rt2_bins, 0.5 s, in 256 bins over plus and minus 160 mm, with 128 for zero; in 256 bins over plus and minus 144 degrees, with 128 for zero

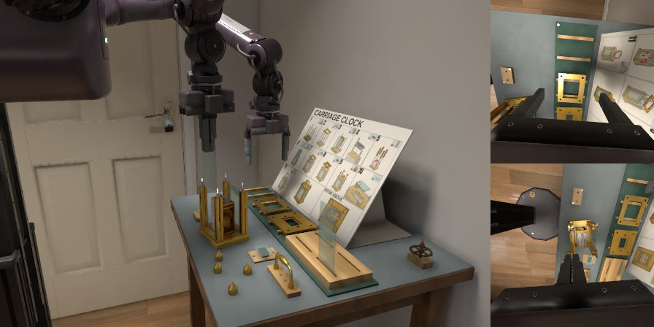R 328 -3 232, 0 0 -100, 97 22 0, 2. L 530 150 147, 0 -1 -100, 100 1 0, 98. Base. Camera 168 -739 411, 30 91 -28, 95 -32 0

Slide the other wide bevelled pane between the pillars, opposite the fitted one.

0 128 128 118 128 128 128 255 128 128 128 128 128 128 29 128 128 128
